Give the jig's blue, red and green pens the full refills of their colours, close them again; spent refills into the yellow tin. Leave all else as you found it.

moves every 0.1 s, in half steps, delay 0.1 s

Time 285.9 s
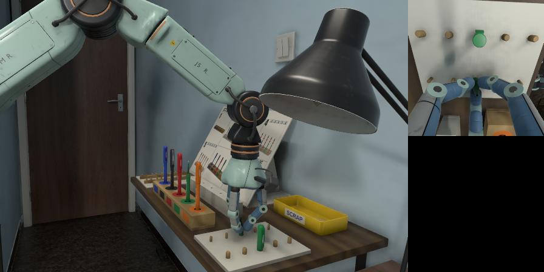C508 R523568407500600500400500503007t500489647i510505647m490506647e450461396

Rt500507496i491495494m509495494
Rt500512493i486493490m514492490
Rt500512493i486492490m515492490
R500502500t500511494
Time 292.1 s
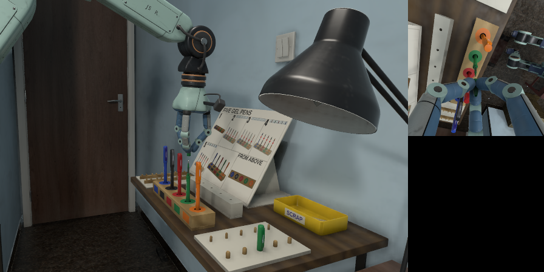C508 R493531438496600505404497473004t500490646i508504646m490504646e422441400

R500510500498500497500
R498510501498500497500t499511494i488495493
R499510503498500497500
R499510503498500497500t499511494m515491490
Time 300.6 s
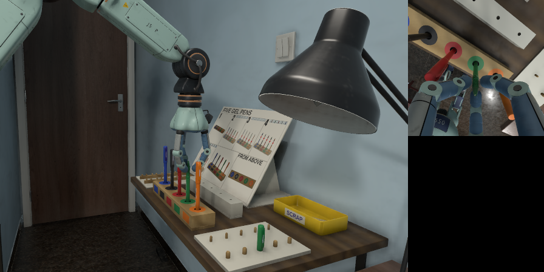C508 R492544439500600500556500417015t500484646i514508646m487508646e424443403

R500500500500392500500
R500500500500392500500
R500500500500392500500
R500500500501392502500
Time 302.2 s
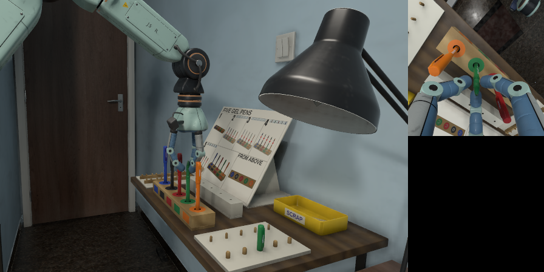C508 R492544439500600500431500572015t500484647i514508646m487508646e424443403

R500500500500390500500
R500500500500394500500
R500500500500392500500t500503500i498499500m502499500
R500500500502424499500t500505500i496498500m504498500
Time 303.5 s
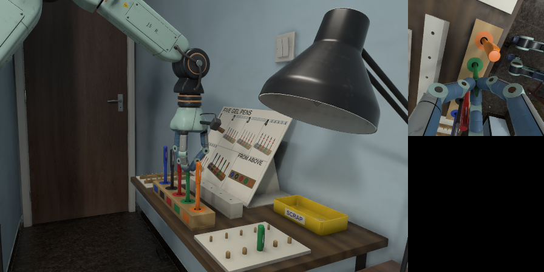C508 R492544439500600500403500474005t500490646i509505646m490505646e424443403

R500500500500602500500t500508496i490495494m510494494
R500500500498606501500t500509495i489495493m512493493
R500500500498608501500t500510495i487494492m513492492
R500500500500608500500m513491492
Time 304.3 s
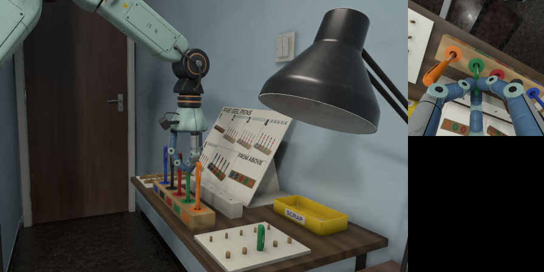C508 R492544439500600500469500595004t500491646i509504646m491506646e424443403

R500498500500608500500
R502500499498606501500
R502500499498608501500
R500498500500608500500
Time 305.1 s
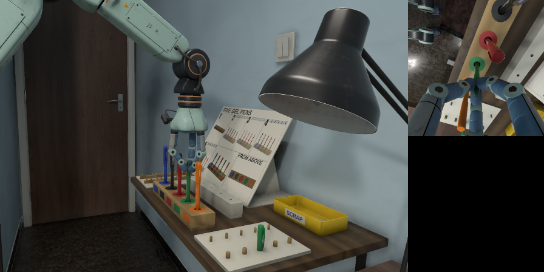C508 R492544439500600500597500522004t500491646i509504646m491506646e424443403

R500500500500608500500i486495493m512491492
R499498498499606498500
R499498498497608499500
R500500500500608500500
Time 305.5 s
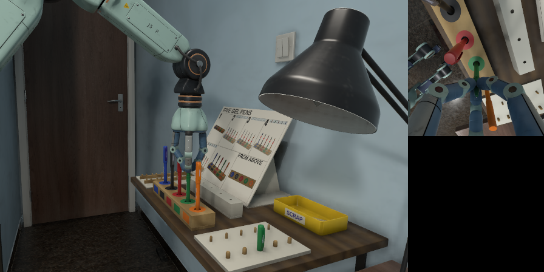C508 R492544439500600500583500444004t500491646i509505646m491505646e424443403

R500500500500608500500
R500500500500608500500
R500500500500608500500
R499500498498606501500
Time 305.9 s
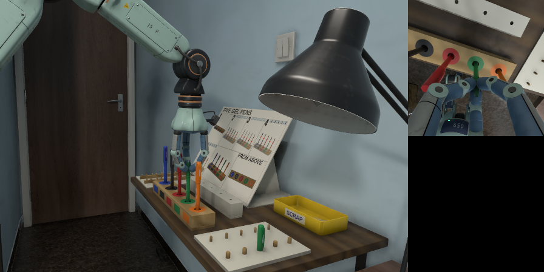C508 R492544439500600500514500401004t500491646i509505646m491505646e424443403

R500500500498608501500
R500500500500606500500
R500500500499576498500
R500500500498532501500
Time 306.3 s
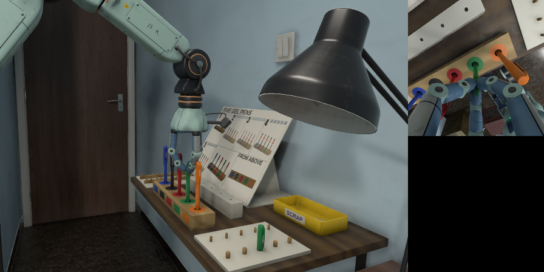C508 R492544439500600501432500427004t500491646i509505646m490505646e424443403

Ri488496493
R500500500500500500500t500507497i491497495m509494495
hold
Rt500506497m508494495
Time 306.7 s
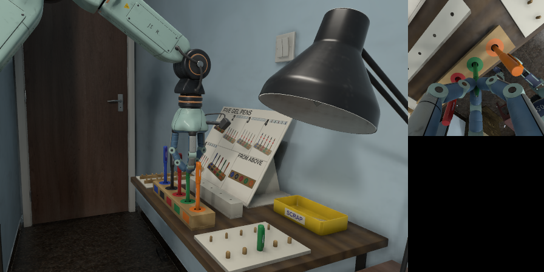C508 R492544439500600500427500432004t500491646i509505646m490505646e424443403

Rt500503498i496499498m504497498
Rt500500499i501500500m499500500
Rt500498500i502501500m498501500
Rt500496500i504502500m496502500
Ri503502500
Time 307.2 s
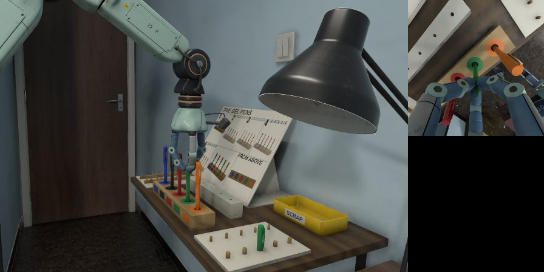C508 R492544439500600500427500432007t500489646i510505646m489506647e424443403

Rt500497500m499501500
Rt500498500m500501500
R500500500500498500500
R500500500500468500500t500499500
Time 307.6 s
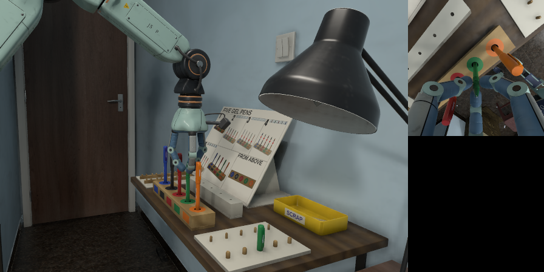C508 R492544439500600500427500431014t500485646i513507646m487508647e424443403

R500498500500424500500
R500500500502398499500
R500500500502394499500
R500500500500392500500
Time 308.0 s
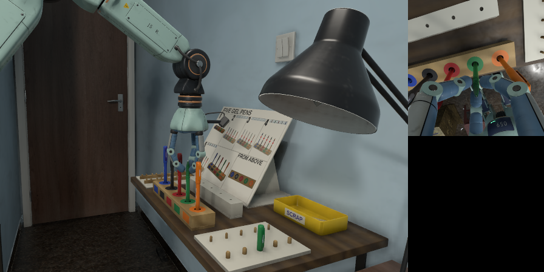C508 R492544439500600500477500403015t500484646i513507646m487508647e424443403

R500500500500392500500
R500500500500392500500
R500500500501394502500
R500500500501392502500
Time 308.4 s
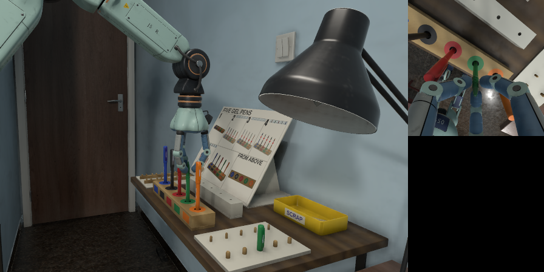C508 R492544439500600499557500418015t500484646i513507646m487508647e424443403

R500500500502392499500
R500500500502390499500
R500500500500394500500
R500500500500394500500
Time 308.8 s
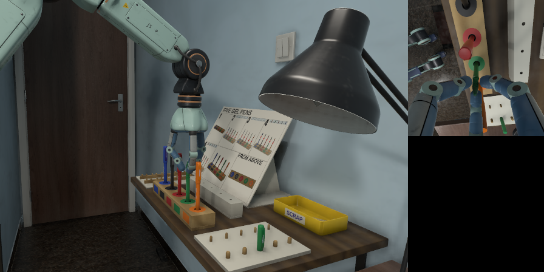C508 R492544439500600500600500496015t500484646i513507646m487508647e424443403

R500500500501392502500
R500500500501392502500
R500500500500392500500
R500500500502392499500
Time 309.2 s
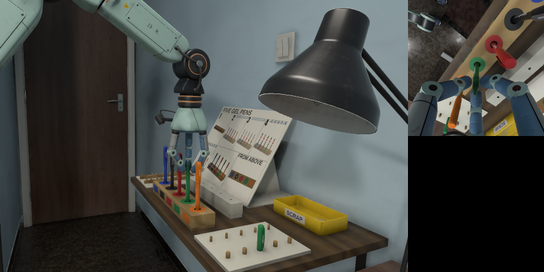C508 R492544439500600500577500564015t500484646i513507646m487508647e424443403

R500500500502394499500
R500500500500392500500
R500500500500390500500
R500500500500392500500
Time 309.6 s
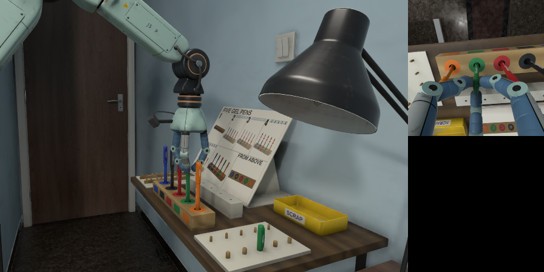C508 R492544439500600500505500600015t500484646i513507646m487508647e424443403

R500500500500394500500
R500500500500392500500
R500500500502392499500
R500500500502392499500
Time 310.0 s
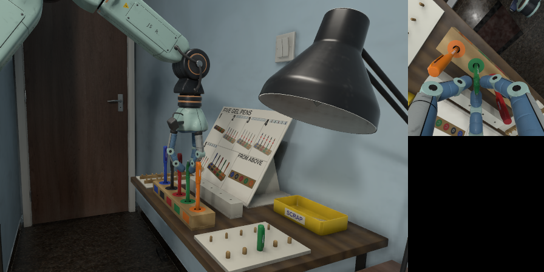C508 R492544439500600500423500564015t500484646i513507646m487508647e424443403

R500500500500392500500
R500500500500392500500
R500500500500392500500t500502500i498499500m502499500
R500500500500426500500t500504500i496498500m504497500
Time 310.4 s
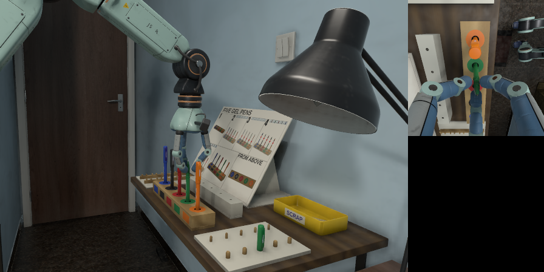C508 R492544439500600500400500497015t500484646i513507646m487508647e424443403

R500500500500470500500t500504500m504497500
Rt500504500i496498500m505497500
Rt500504500i496498500m501500500
Rt500503500i500500499
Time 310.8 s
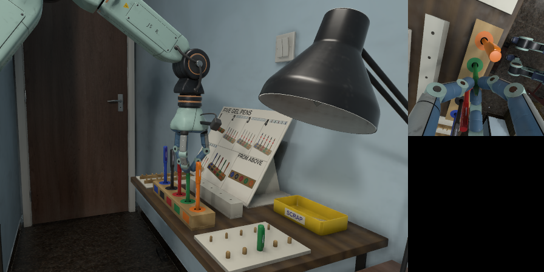C508 R492544439500600500404500473007t500489647i510506647m490506648e424443403

Rt500503498i495497497m507496496
Rt500506496i490494494m512493493
R500500500500502500500t500507496i489494494m512493493
R500500500500532500500m511494494
R500500500500574500500
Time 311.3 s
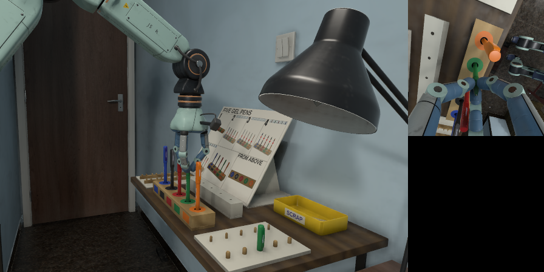C508 R492544439500600500403500477005t500490646i509505646m491505647e424443403

R500500500500600500500t500507496m511494494
R500500500500606500500t500509495i488494493m512493493
R500500500500604500500t500510495i487493492m514493492
R500500500498604501500
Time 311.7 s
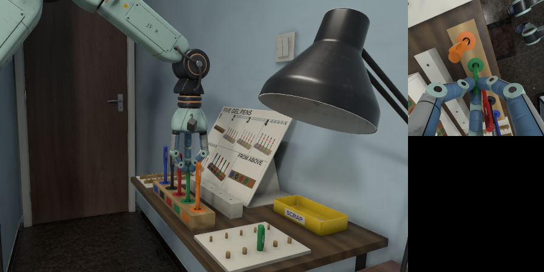C508 R492544439500600500413500549004t500490646i509505646m491505646e424443403

R500500500498606501500
R500500500500606500500i487492492
R499500498500604500500
R499500498498604501500
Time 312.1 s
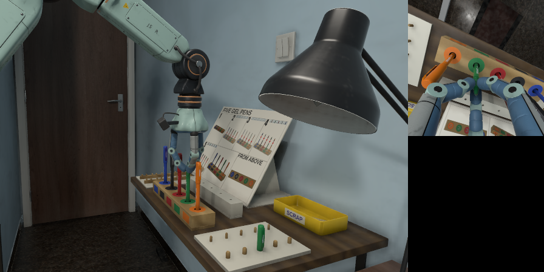C508 R492544439500600500485500599004t500490646i509505646m491505646e424443403

R500500500498604501500
R500500500500606500500
R500500500500604500500
R500500500498604501500
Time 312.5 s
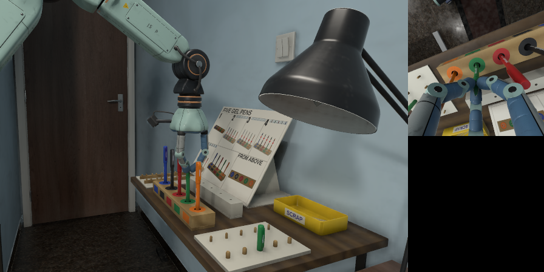C508 R492544439500600500560500580004t500490646i509505646m492505646e424443403

R500500500498604501500
R500500500500606500500
R500500500500604500500
R500500500500606500500
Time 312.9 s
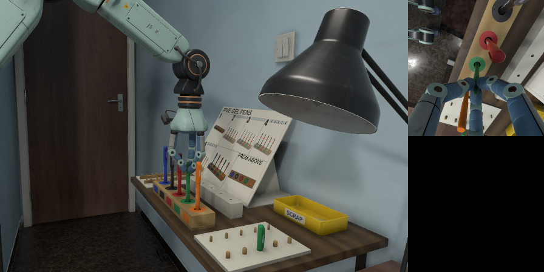C508 R492544439500600500597500523004t500490646i509505646m492505646e424443403

R500500500498604501500
R500500500498602501500
R500500500499572498500i486493492m512492493
R500498500499532498500
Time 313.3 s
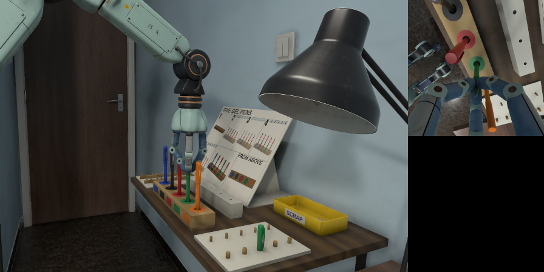C508 R492544439500600500586500449004t500490646i509505646m492505646e424443403

R500498500500506500500i487494493m511493493
R502500499t500507497i490496495m508495495
Rm509495495
Rt500507496
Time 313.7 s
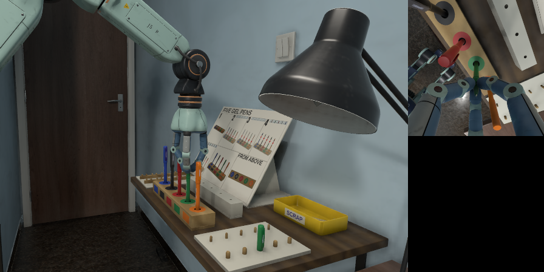C508 R492544439500600500582500443004t500490646i509505646m491504647e424443403

R500500500500510500500
R500500500500524500500
R500500500500532500500
R500500500500534500500
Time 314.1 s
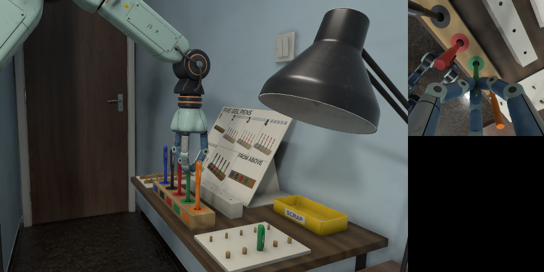C508 R492544439500600500575500434004t500490646i509505646m491504647e424443403

R500500500500536500500
R500500500500536500500
R500500500500536500500
R500500500500534500500
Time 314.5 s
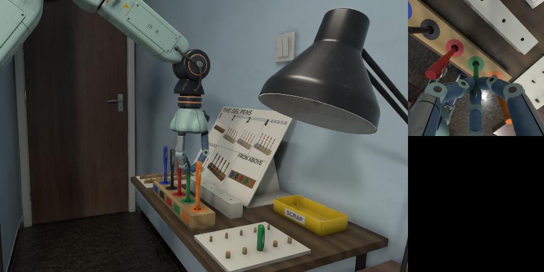C508 R492544439500600500554500416004t500490646i509505646m491504647e424443403

R500500500498534501500
R500500500498536501500
R500500500500536500500
R500500500500536500500
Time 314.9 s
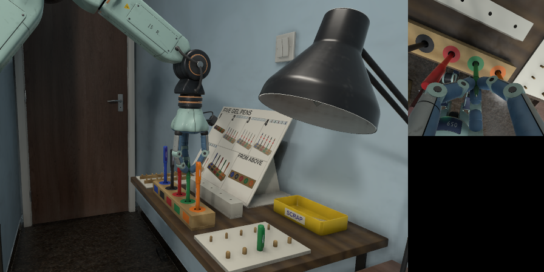C508 R492544439499600500529500404004t500490646i509505646m491504647e425443403

R500500500500536500500
R500500500500534500500
R499500498500534500500
R499500498500536500500
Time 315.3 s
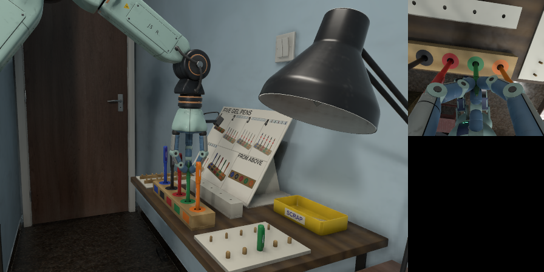C508 R492544439499600500499500400004t500490646i510504646m492505647e424443403

R500500500500536500500
R500500500500536500500
R500500500500536500500
R500500500498534501500
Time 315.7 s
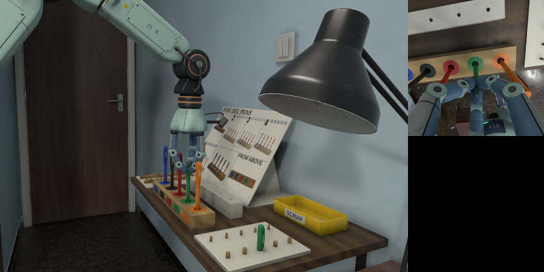C508 R492544439500600501475501403004t500490646i510504646m492506647e424443403

R500500500498534501500
R500500500499536498500t501507497i488498494m507492495
R500498500499536498500
R500500500500536500500t501506497i487500495m506491495
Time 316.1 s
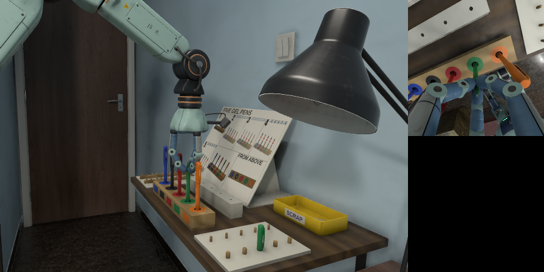C508 R492544439500600500447500415004t500490646i510503646m492507647e424443403

R500500500500536500500
R500500500500534500500
R500500500500526500500t501507496i487500494m506490495
hold
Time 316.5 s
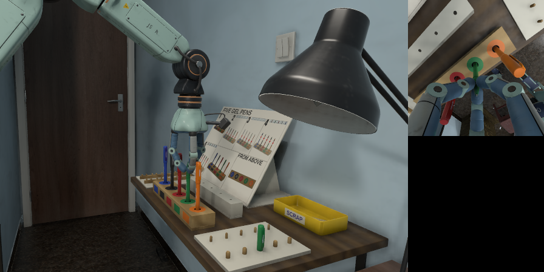C508 R492544439500600500429500430005t500490646i510503647m492507647e424443403

R500500500500500500500
Rt501507497i487500494m505489495
hold
hold
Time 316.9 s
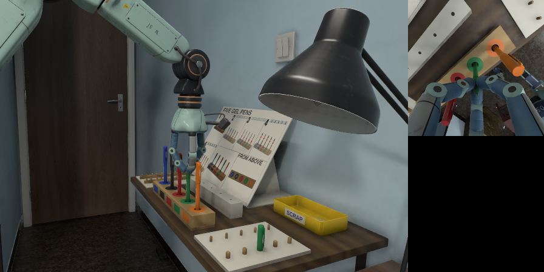C508 R492544439500600500428500431004t500490646i510504646m491505647e424443403

Rt501506497m508493495
Rt501506497i489497494m508495495
Rt500503499i494499498m504497498
Rt500499500i500501500m499500500
Rt500498500i502501500m498501500
Rt500496500i503503500m496502500
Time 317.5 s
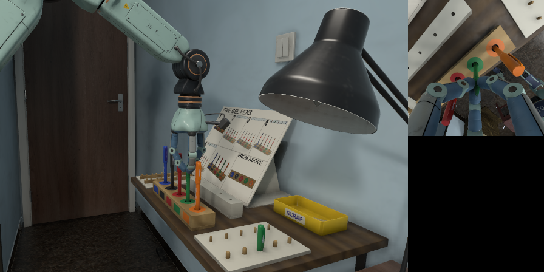C508 R492544439500600500428500431007t500489646i511505647m489504647e424443403

hold
Ri502502500m496502500
Rt500498500m498502500
Rm500502500
hold
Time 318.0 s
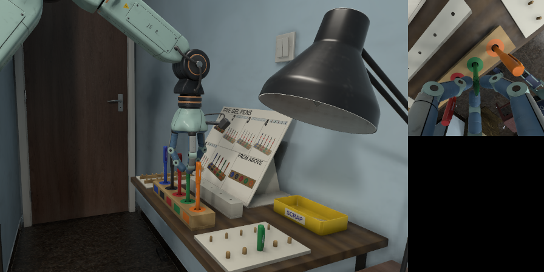C508 R492544439500600500428500431015t500485646i514508647m485506647e424443403

Rm501501500
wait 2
R500468500500498500500t500494501i505503500m496503500
R504440495500492500500
R518438477500476500500t500496500
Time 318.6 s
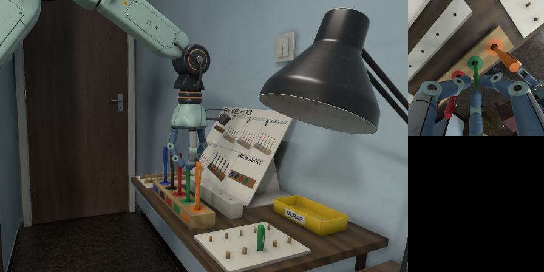C508 R493540439500600500429500430020t500482647i516509647m485509647e423442402

R538452455500462500500
R559474432500456500500
R570494416500454500500
R575500410500454500500
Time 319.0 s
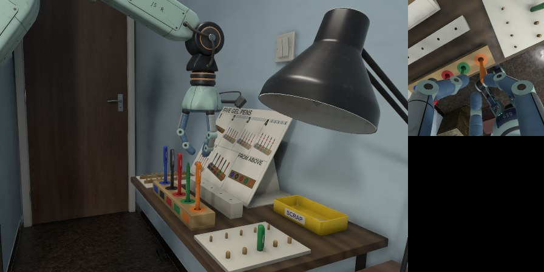C508 R502531427500600500451500413026t500479646i519511647m482510647e424442399

R576500407500452500500
R574502408500454500500
R575506410499452498500
R570526416499446498500
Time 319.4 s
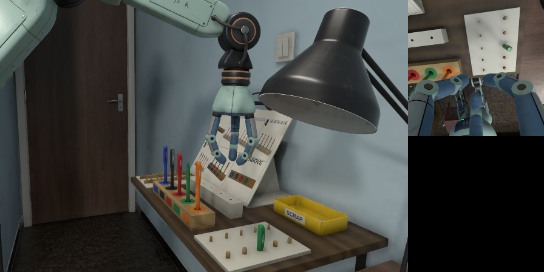C508 R519531406499600501485501401026t500479646i519511647m482510647e435447394

R561548424499442498500
R544578446501442497500
R524594471501448497500
R510582489499462498500
